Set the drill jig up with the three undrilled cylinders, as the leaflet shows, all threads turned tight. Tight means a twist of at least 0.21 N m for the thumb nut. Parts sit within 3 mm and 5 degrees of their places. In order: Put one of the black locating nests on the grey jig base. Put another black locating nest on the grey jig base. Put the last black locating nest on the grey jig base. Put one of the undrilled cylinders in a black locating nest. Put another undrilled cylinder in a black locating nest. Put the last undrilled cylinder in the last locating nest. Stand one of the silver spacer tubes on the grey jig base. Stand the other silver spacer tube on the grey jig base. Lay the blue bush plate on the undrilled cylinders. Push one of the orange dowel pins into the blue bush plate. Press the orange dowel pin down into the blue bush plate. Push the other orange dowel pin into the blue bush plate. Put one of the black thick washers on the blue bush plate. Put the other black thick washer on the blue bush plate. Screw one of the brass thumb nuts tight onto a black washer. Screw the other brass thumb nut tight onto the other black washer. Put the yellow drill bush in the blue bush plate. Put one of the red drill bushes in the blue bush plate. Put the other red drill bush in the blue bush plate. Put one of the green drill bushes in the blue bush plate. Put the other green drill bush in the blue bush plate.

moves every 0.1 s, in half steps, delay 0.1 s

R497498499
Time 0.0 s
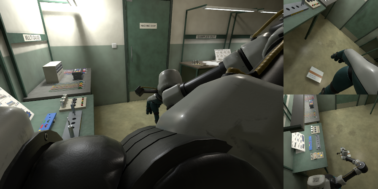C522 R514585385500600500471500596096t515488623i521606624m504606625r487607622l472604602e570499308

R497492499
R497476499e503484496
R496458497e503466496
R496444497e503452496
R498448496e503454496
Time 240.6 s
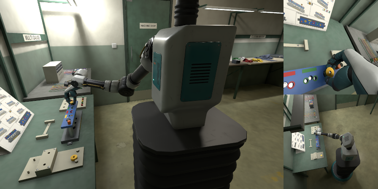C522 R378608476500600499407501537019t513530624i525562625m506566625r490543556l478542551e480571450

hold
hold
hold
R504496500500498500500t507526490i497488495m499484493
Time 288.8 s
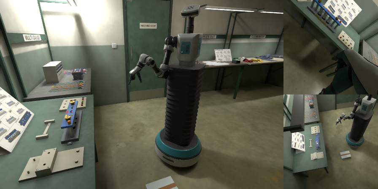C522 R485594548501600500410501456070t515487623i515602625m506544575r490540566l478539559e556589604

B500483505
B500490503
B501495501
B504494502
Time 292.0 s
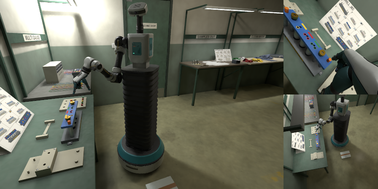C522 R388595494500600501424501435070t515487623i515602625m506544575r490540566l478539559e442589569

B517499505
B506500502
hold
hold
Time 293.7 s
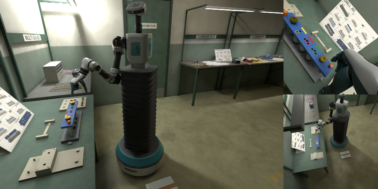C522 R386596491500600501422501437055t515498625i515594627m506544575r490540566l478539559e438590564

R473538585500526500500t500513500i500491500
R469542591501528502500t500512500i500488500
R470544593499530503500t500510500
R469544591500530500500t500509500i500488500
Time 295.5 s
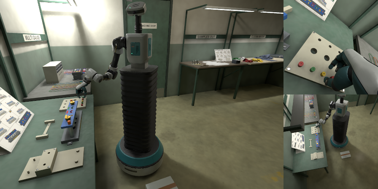C522 R370623535500600500402500482013t515527624i515567626m506543574r490540566l479539560e424591613

hold
hold
hold
R501510497
R499522498
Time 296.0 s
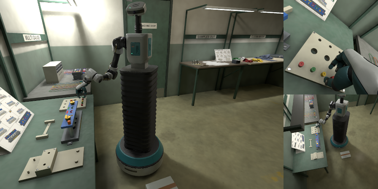C522 R370623535500600500402500482013t515527624i515567626m506543574r490540566l479539560e424591613

R499530498
R502526499
R502522499
R502516499
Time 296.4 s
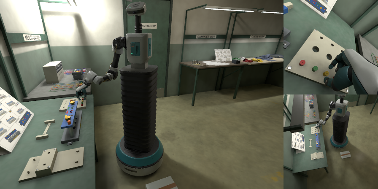C522 R370628535500600500402500482014t515527624i515567626m506543574r490540566l479539560e426592613

hold
hold
hold
Rt500506500i500494500
hold
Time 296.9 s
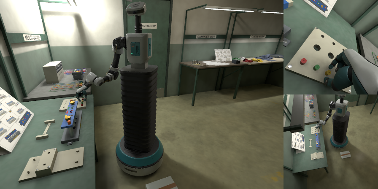C522 R370631535500600500402500482014t515527624i515567626m506543574r490540566l479539560e427592613

Rt500505500i500494500
Rt500505500i501494500
Rt500504500i501494500
Rt500501499i500497499
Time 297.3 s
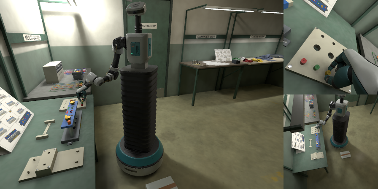C522 R370631535500600500402500482005t515532624i515561626m506543574r490540566l479539560e427592613

Rt501505498i501494497m500500499r500500499l500500499
Rt501509497i501491497m500500497r500500497l501500497
Rt501510497
Rm500500497r500500497l501500497
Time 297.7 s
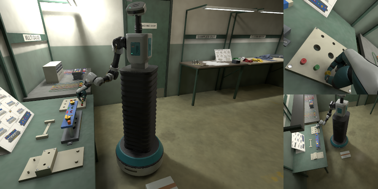C522 R370631535500600500402500482002t515533624i516558625m506544573r490540565l479539559e427592613

R501494497m500500497r500500497l501500497
R501476497t502508498m500500497r500500497
R501452497m500500497r500500497l500500498
R503424496500496500500
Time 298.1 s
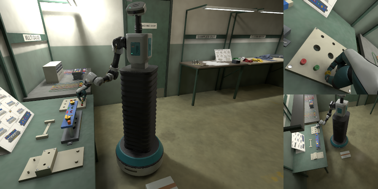C522 R370629535500600500402500482002t515534624i516558626m506544569r490540561l480539555e426592613

R505406487501492502500m500500497r500501497l500500498
R512408456500486500500
R520424423500480500500m500500497l500501498
R528442397500476500500
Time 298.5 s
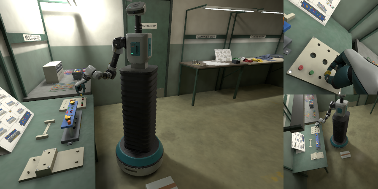C522 R371614532500600500403499477002t515534624i516558626m506544566r490540558l479539553e421591609

R530460388501474502500m500501498r499501499l500501499
R530468383500474500500
R530472383498474501500
R530474385498476501500m500500499r500501499l500501499
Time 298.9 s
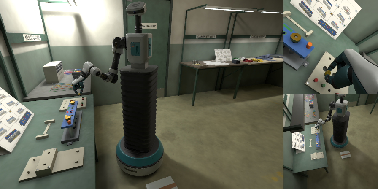C522 R376605511500600500408500461003t515534624i516558626m506545564r490541557l478540552e430594584

R530474385499476503500
R530474385498476501500
R531472387498474501500
R531474387498474501500
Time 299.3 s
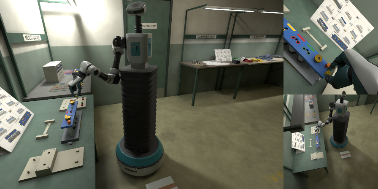C522 R381600488499600499416499446003t515534624i516558626m506545563r490542556l478541551e437590562

R530472385498474501500
R531474387498476501500
R531474387498476501500
R531478387498476501500
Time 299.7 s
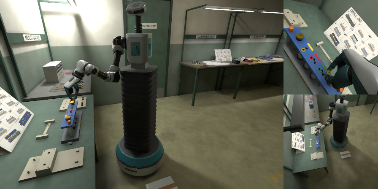C522 R387595464499600499427499432003t515534624i516558626m506545563r490542556l478541551e440580545

R530486389498476501500
R526510407498478501500
R520536432498480501500
R511552463
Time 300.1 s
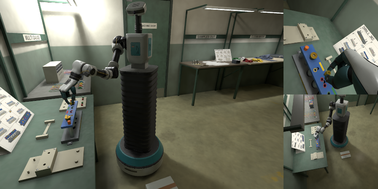C522 R392594443499600499439498421003t515534624i516558626m506545563r490542556l478541551e440568532

R505548488
R501532502
R502512504498500501500
hold
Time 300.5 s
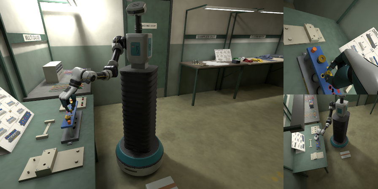C522 R394602438499600499443498418003t515534624i516558626m506545563r490542556l478541551e440566531

hold
hold
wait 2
R503496505
hold
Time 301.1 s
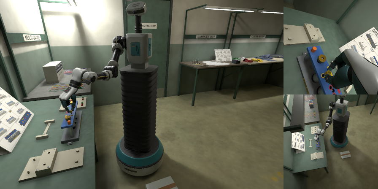C522 R394603438498600498443497418003t515534624i516558626m506545563r490542556l478541551e440567532

hold
R503496501
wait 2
R503498501
R503504501
R503506501
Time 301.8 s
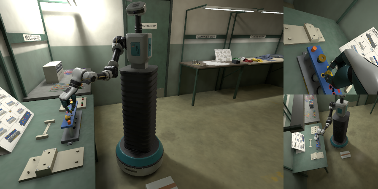C522 R394603438498600498443497418003t515534624i516558626m506545563r490542556l478541551e440567532

R500508500
R500506500
R503506501
R504506503
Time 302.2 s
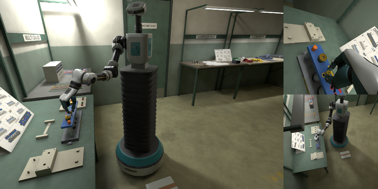C522 R393605438498600498443497418003t515534624i516558626m506545563r490542556l478541551e440567532

R504508503
R503508501
R503508501
R504506503
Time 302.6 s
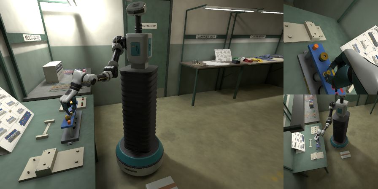C522 R393608438499600498443498418003t515534624i516558626m506545563r490542556l478541551e440567532

R504502503
hold
hold
hold
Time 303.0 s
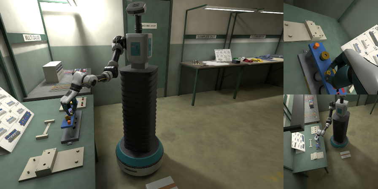C522 R393609438498600498443497418003t515534624i516558626m506545563r490542556l478541551e440568532

Rt501506499i501494498r500501500
Rt500502499i500498499
Rt500499500i500501500r500499500
Rt500497500i499503500r500499500
Rt500495500i499505500
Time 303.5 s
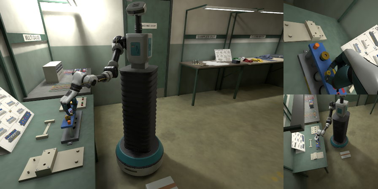C522 R393609438498600498443497418004t515532624i516559626m506545563r490542556l478541551e440568532

Rt500493500i499509500m500498503r500499504l500500503
Rt500497500i499506500m500497505l500499503
Ri500503500m500500506r500499507l501498506
Rm500500504l500499503
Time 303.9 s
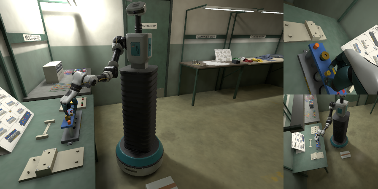C522 R394609438498600498443497418013t515526624i515567626m506543566r490541559l478541553e440568532

Rr500500504l500500503
R503492501m500500502r500500502
R503474501m500500502r500500502l501500502
R501454506m500500502
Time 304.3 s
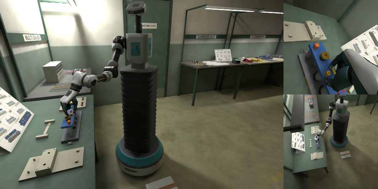C522 R394609438498600498443497418013t515527624i515567626m507543569r490540564l478540557e440567532

R497440526m500500502
R492444551500502500500m500500502l500499501
R485464583500504500500m500500502
R479486606502506499500m500501502
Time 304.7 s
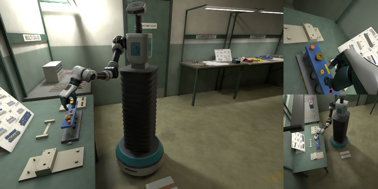C522 R392599442498600498443497418013t515527624i515567626m507543572r490540566l479539559e440570534

R477506621502506499500
R476508619502506499500
R476512619502504499500
R476512619502504499500
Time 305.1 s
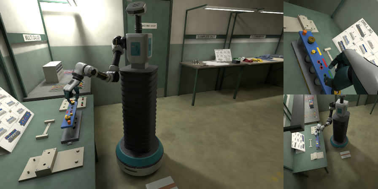C522 R388599464499600498440497420013t515527624i515567626m507543574r490540566l478539559e439582549

R476514619502506499500
R476512619502506499500
R476512619502506499500
R476516619502504499500
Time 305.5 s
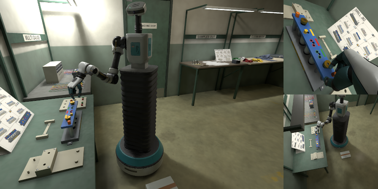C522 R383602487499600498437498423013t515527624i515567626m507543574r490540566l478539559e432591569

R475526617502506499500
R479538606
R486560576502504499500
R494576543
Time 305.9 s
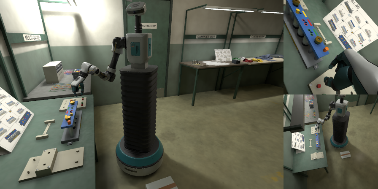C522 R377607510499600499434499425013t515527624i515567626m507543574r490540566l478539559e420592597

R499576516502502499500
R501558502
R501532497
hold
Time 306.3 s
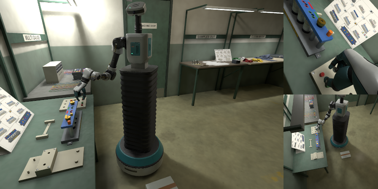C522 R376621516500600500433500425013t515527624i515567626m507543574r490540566l478539559e422592607

hold
hold
hold
hold
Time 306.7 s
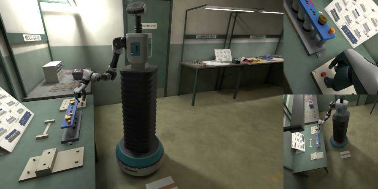C522 R376623516500600500433500425013t515527624i515567626m507543574r490540566l478539559e422592607

R503498496
hold
R503498496
hold
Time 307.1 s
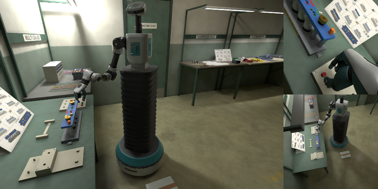C522 R376623516500600500433500425013t515527624i515567626m507543574r490540566l478539559e423592606

hold
hold
R500510500
R499522498
R500530500
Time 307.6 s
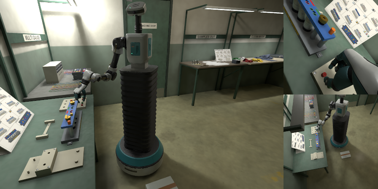C522 R376625515500600500433500425013t515527624i515567626m507543574r490540566l478539559e423592606

R500526500
R500522500
R502514499
R502508499
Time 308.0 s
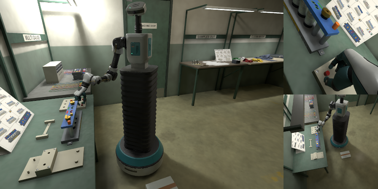C522 R376630515500600500433500425013t515527624i515567626m507543574r490540566l478539559e425593606

hold
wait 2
Rt500505500i500493500
hold
Rt500505500i501493499
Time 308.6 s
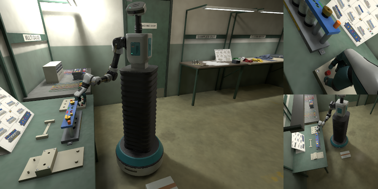C522 R376631515500600500433500425013t515527624i515567626m507543574r490540566l478539559e425593606

Rt500504500i501493499
Rt500504500i501494500
Rt500501499i500498499
Rt501506498i501495498m500500498r500500498l501501499
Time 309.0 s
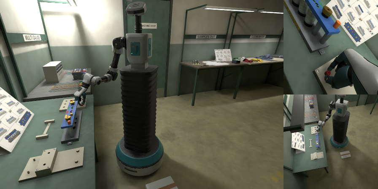C522 R376631515500600500433500425004t515532625i516559626m507544574r490540566l478539559e425593606

Rt501509497i501493497m500500497r500500497l501501497
Rm500500497r500500497
Ri501492498m500500497r500500497l500500498
R504486498m500500497r500500497l500500498
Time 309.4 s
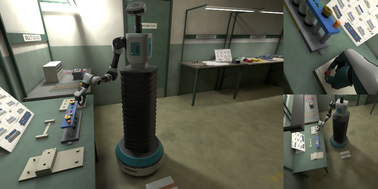C522 R376631516500600500433500425002t515533624i516558625m507544572r490540563l479540557e425593606

R504466498m500500497r500500497l500500498
R502440499m500500497r500500497l501501498
R502416499500502500500t501505499i501495498m500500497r500501497l500501498
R503398492500508500500t500504499i500497498r500501499
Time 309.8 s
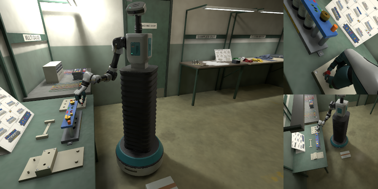C522 R376625515500600500433500426002t515533624i516558626m507544568r490540560l479540554e423592606

R505390478500520500500
R508402454500528500500m500500501r499501501l500500501
R516424423501534502500i501495499
R522448400501534502500t501506499i501494499
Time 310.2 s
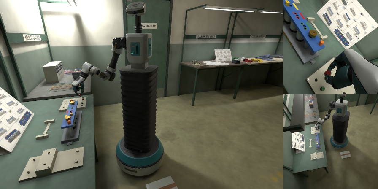C522 R376606512500600499425499434003t515533624i516558625m507544566r490541559l478541553e421592595

R525468387501534502500i501493498m500500499r500500499l501500500
R523480384501532502500t501507498m500500498l501500499
R523484384501532502500t501506498i501494498r500501498
R524484386500534500500t501505499i501496499r500501499l500500499
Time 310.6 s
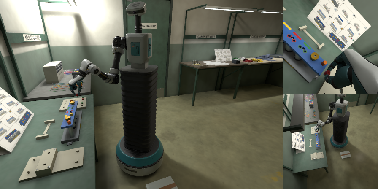C522 R380599491499600500412499452003t515533624i516558625m507544566r490541559l479541553e437590563

R523486388498534501500t501504499
R523486388499532503500t500504499i500496499m499500501r500500501l500500501
R522490396499530503500m499500502
R521494403499528503500t500505498i500495498
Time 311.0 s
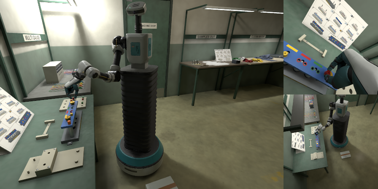C522 R384597471499600500404499471003t515533624i516558625m507544565r490542558l478541553e443577542

R519506417498526501500t501506498i501494498
R517514429498522501500i501493498m500500499
R511526454498516501500t501507498m500501498r500500499l500500499
R506536481498508501500t500508498i501492497m500501498r500501498l500500498
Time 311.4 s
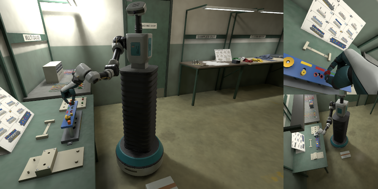C522 R388597451497600500400497491003t515533624i516558625m506544567r490542559l478541554e442562527

R504532500t500507499i501493498m500501498l500501498
R503516505t501504499i501496499m500500499r500500499
Rt501504499i501497499m500499501r500499501l501500501
Rm500499502r500499502l501499502
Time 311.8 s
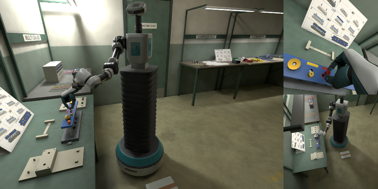C522 R388603448497600500400497495003t515533624i516558625m506545564r490543557l478542552e442559526

R503496501i500496499m500499503r500499502l501499502
R503498501
R503500501
R502506504
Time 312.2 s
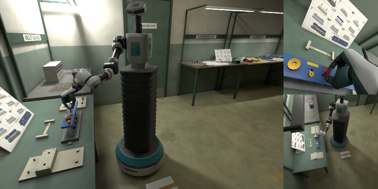C522 R388603448497600500400497495003t515533624i516558626m506544567r490541559l479541554e442559526

R503508505
R503506505
R502504504
R503506501
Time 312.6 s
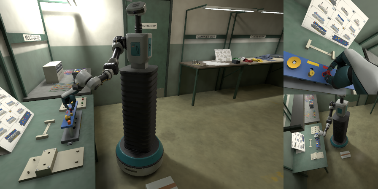C522 R388605449497600500400497495003t515533624i516558626m506544567r490541559l479541554e442560526

R503508501
R503508501
R503508501
R504508503
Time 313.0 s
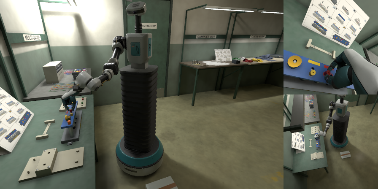C522 R388607448497600500400497495003t515533624i516558626m506544567r490541559l479541554e442560526

hold
hold
hold
hold
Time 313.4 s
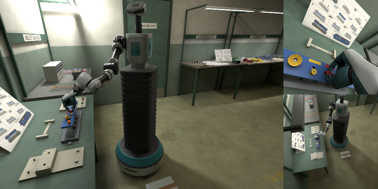C522 R388609449497600500400497495003t515533624i516558626m506544567r490541559l479541554e442560526

hold
hold
R502496504
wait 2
R504496503
hold
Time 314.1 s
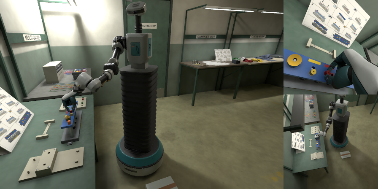C522 R388609449497600500400497495003t515533624i516558626m506544567r490541559l479541554e442560527

Rt500503499r500500501l500500501
Rt500502500i500498500
Rt500499500i500501500r500500499l500500499
Rt500498500i500502500r500500499l500500499
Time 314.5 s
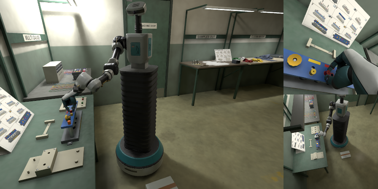C522 R388609449497600500400497495003t515533624i516558626m506544567r490541560l478540555e442560527

Rt500496500i499504500
Rt500494500i499508500m500500502r500500502l500500502
Rt500496500m500499503r500499504l501499504
Rm500500505r500499505
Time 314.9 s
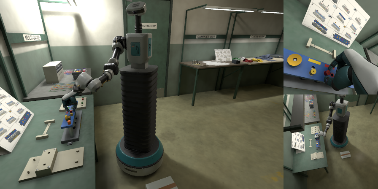C522 R388609449497600500400497495012t515528624i515564626m506544569r490541560l478540555e442560527

Rm500499503r500499503l501499503
Rm500500502r500500502l500500502
Rm500500502r500500502
R503484501l500500501
R503466501m500501501
